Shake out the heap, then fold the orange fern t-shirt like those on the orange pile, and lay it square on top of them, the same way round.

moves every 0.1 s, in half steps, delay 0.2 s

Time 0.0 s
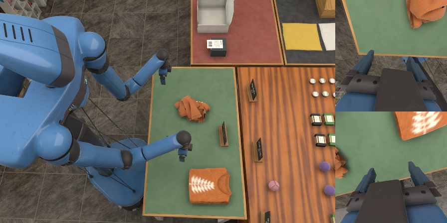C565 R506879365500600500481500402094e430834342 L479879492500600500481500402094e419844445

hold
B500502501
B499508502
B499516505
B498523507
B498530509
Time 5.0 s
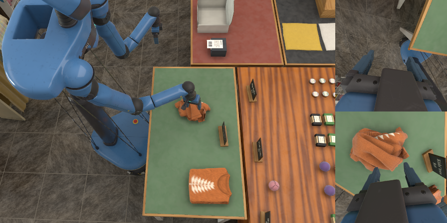C565 R525895444519598496593481469068e440834417 L465879575500600500496500400094e413844520

R510510492496472495500
R510510492497472497500
R511510494497472497496
R511510494497474497500
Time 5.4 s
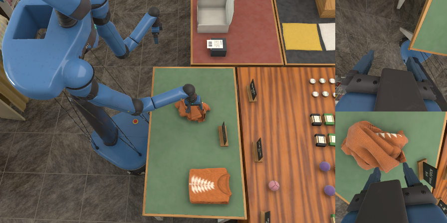C565 R528897442522598498597478491064e440834417 L465879575500600500496500400094e413844520

R509510495497476497500
R509508495499478498500
R508508493499478498497
R506508494497480497500
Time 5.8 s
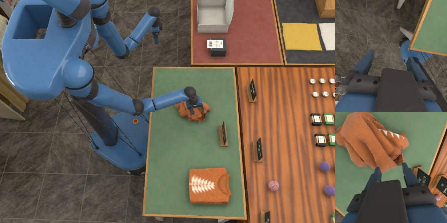C565 R530900441524597501596476511060e441834416 L465879575500600500496500400094e413844520

R505508496497482497500
R505506496497484499500
R505504496499486498500
R504502499499492498500
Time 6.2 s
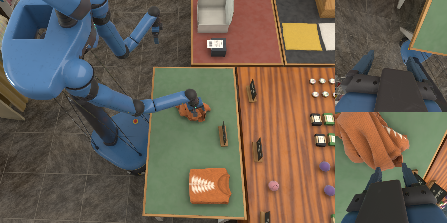C565 R532901440525597503593475526057e441834415 L465879575500600500496500400094e413844520

R502502499500498500503
hold
R500498500500500500500
hold
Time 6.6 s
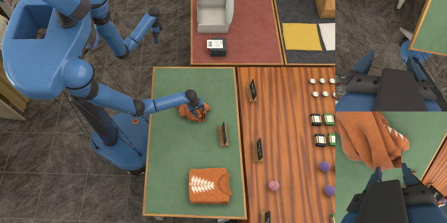C565 R533902440526597504592475531057e442833415 L465879575500600500496500400094e413844520

R498500501500500500496
hold
hold
hold
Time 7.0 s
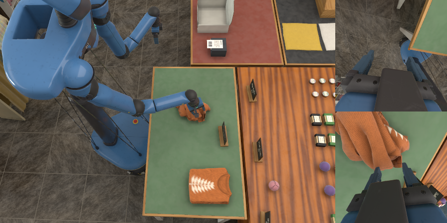C565 R533902440526597504592475531059e442833415 L465879575500600500496500400094e413844520

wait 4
R500498500
hold
hold
hold
R498512501499498504495
R496526499497496511490
R497536499497496516500
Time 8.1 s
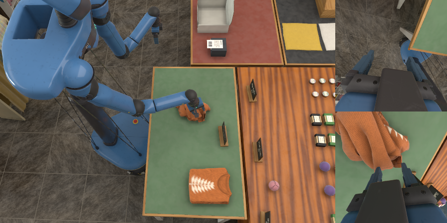C565 R533902440525597504592475531056e442833415 L465879575500600500496500400094e413844520

R498540501497496516500
R500540500499496509500
R502540499
R504536499
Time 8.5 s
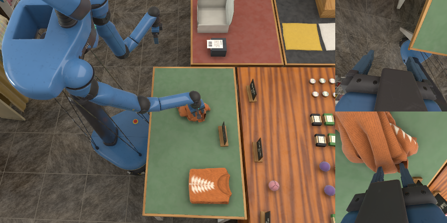C565 R532911440514599502593486535046e450828417 L465879575500600500496500400094e413844520

R506526500
R503514501
hold
R500502500
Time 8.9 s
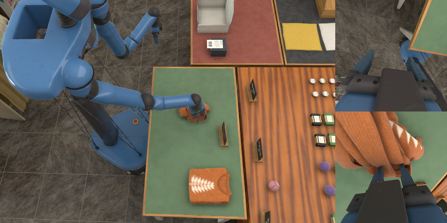C565 R533918440514599502592486535046e456823418 L465879575500600500496500400094e413844520

R499502498498500501490
hold
hold
hold
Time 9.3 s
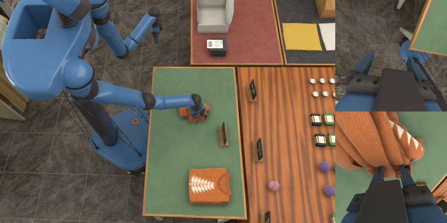C565 R533918440514599502592486536046e457822419 L465879575500600500496500400094e413844520

hold
hold
R500500500500500500490
hold
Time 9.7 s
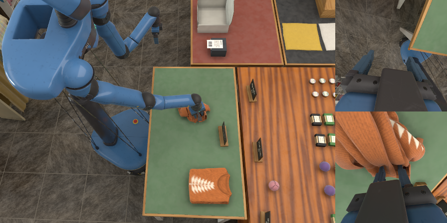C565 R533918440514599502592486536037e457822419 L465879575500600500496500400094e413844520

hold
hold
R500498500502500499490
R500498500502500499490
R500500500
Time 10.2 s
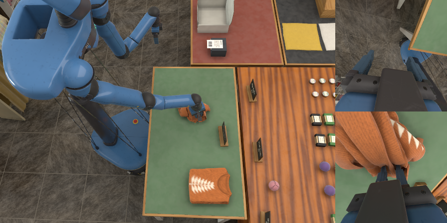C565 R533918440514599502592486536020e457822419 L465879575500600500496500400094e413844520

hold
hold
R500500500500500500491
R500500500500500500491
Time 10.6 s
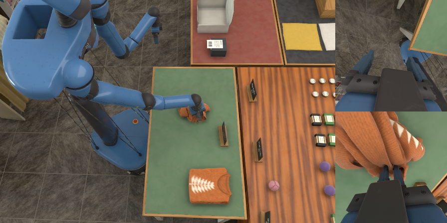C565 R533918440514599502592486535017e457822419 L465879575500600500496500400094e413844520

hold
hold
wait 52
R499486503499500498500 L501496496503504495500
R497470505500500494500 L501492491504510492500
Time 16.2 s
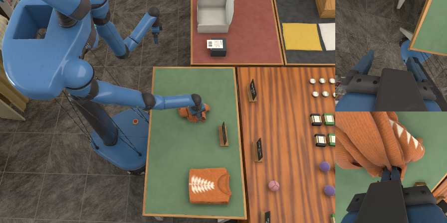C565 R533918440514599502592486535007e457822419 L465879575500600500496500400094e413844520

R496460506502502493500 L503490489505512490500
R495456504504502492500 L502488487507512489497
R497454505503500491500 L502488487507514489500
R497452505501500491500 L504488486506516487496
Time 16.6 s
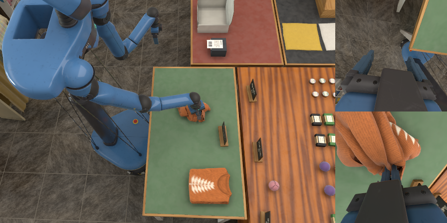C565 R533912441517598503592483535007e450828417 L466878574505600502490503401094e410845517

R498448507501500491500 L506488485508516485506
R496446508503500489500 L506488485508516485500
R496442508503500489500 L505486484508518485500
R496440506503500489500 L505484484510520484500
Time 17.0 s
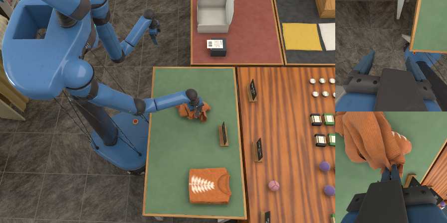C565 R532901442524597504591476534007e442833415 L467875571516599507480510403090e406845512

R496438506504502488500 L505484482510520484500
R496436506504502488500 L506484481510520484496
R498432507504500488500 L508482479511520482500
R498430507506500485500 L506484479509520482495
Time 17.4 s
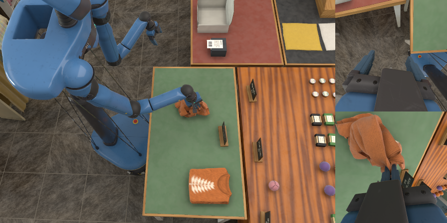C565 R531888443533594507588466533007e436836414 L468872567528595511467520408090e400845507

R497430505506500485500 L503490489505512490505
R497432505506500485500
R497458505503500491500
L500500500500500500500
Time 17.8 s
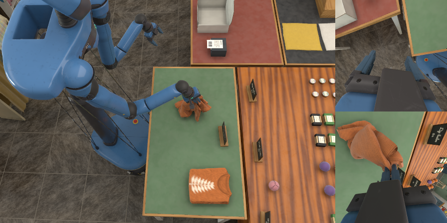C565 R530872444543590510584456531007e431838413 L469869563540591512458530414085e395844501

hold
R502500499
hold
hold
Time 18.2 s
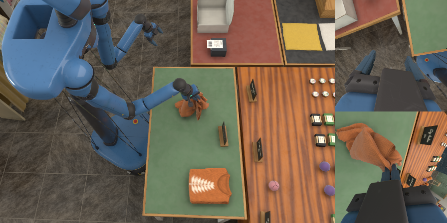C565 R530867445547588511582452530007e430839413 L469869563540591512458530414085e395844501

hold
hold
hold
L501500502
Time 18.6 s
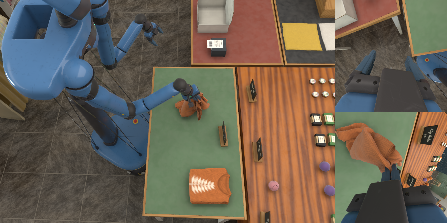C565 R530867445547588511582452530007e430839413 L469869563540591512458530414085e395844501

hold
hold
hold
hold
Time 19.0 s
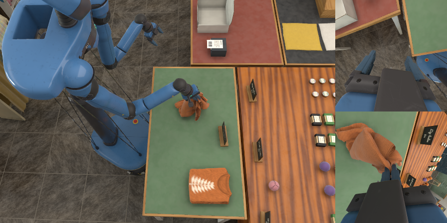C565 R530867445547588511582452530007e430839413 L469869563540591512458530414085e395844501

hold
hold
hold
hold
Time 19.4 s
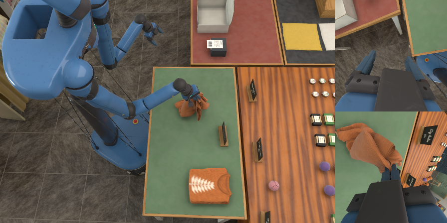C565 R530867445547588511582452530007e430839413 L469869563540591512458530414085e395844501

hold
hold
hold
hold
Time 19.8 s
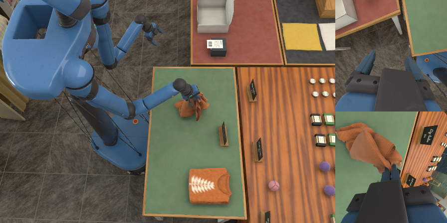C565 R530867445547588511582452530007e430839413 L469869563540591512458530414085e395844501

hold
hold
hold
hold
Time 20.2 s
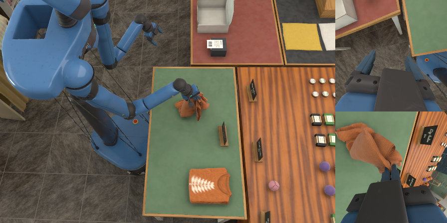C565 R530867445547588511582452530007e430839413 L469869563540591512458530414085e395844501

R500486500501500497500 L511496501501504496500
R499474503502500493500 L525492500501510491503
R499468503504500492500 L533490498503514491500
R499464503504500492500 L535490497503514489500
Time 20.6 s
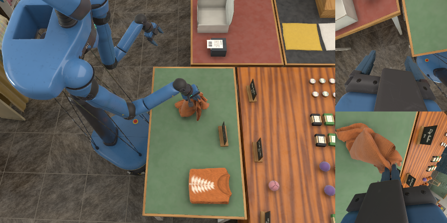C565 R530866445548587512582451530007e430839413 L470869563542590512457531415085e395844501

R501460502503500491500 L537488496502516487495
R499460504503500491500 L540486495502518487494
R499456503503500491500 L542486493502518487500
R499454503504500488500 L542486493503518484500
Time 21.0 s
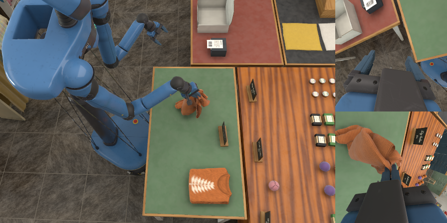C565 R530858446553584514579445529007e429839413 L478866563550586508451536421088e397845504

R499452503504500488500 L540486493503520484500
R499448503504500488500 L539486491503522484500
R499446504504500486500 L537484492505522482500
R499446504504500486500 L534484493505522482497
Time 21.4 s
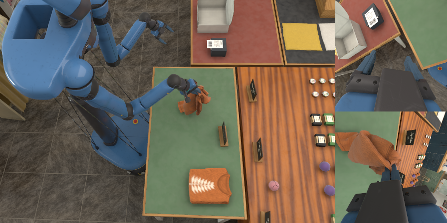C565 R530848446560578516574438527007e428840412 L488863561560580502444544429082e400845507

R497442503506500487500 L529482491503524482507
R497440503506500487500 L524482490502524480500
R499440503504500488500 L522482491504524480500
R497440505504500488495 L522484489504524480500
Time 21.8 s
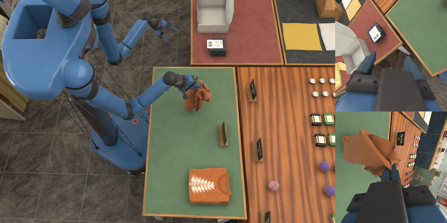C565 R529836447567571519567430524007e428840413 L495860559570571492439554441082e402845509

R497440505506500485500 L520484485504526480500
R497438503506500485500 L520484483505526482496
R497436503504500488500 L519482481505524482500
R497438503504500488500 L516482478502526480495
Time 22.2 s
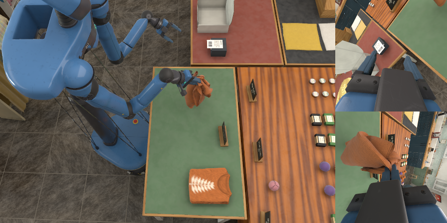C565 R529823448574563522560423522007e430839414 L500856557578560480438565455079e404845511

R497438503506500485500 L515482476502526480500
R497438503506500485500 L513482477504524480500
R497438503504500486500 L510484473504526480500
R497438503504500488500 L510484472504526480497
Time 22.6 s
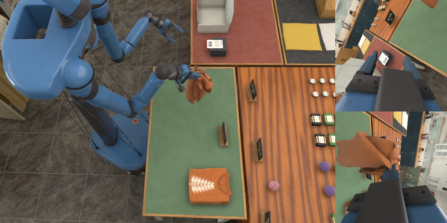C565 R528809449580555524552416518005e433837415 L504852552580549466441575469074e407845514

R497440503506500487500 L510484472505524482507
R497440503506498485500 L507484470503524482500
R496442501504498486500 L505484469503524482500
R496444501504500488500 L503486470503524482500
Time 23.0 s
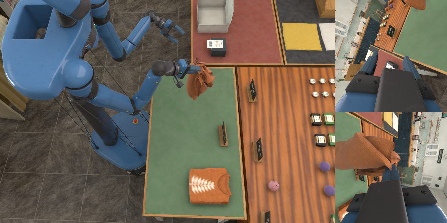C565 R528795449585546526543411515005e437835418 L507849546579538452449584483071e409845516

R495444504504500488500 L501486470503522482500
R495446504504500488500 L499486471503520484497
R496448501504500488500 L499486471503520484500
R496452501504500488500 L497488472503520484496
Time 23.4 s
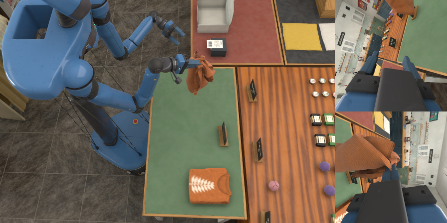C565 R527782450589537528535407512005e442832420 L508846539574529439458591493071e411844518

R496454501505500490500 L495490472504520486506
R496456501503500491500 L495490472502518487500
R496458501503500491500 L496490474502516487500
R496464501503500491500 L494492477503516489500
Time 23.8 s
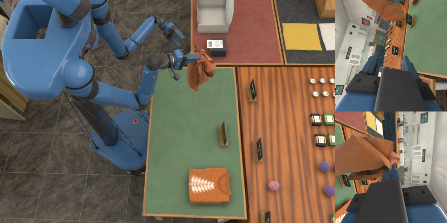C565 R526772450591528529527404509004e446830422 L507843533566523429469595501067e412844519

R496466501504500492500 L496492480501514491500
R498470501502500493500 L494492483501510491503
R498482501 L496496489501506496500
L499498496500502500496
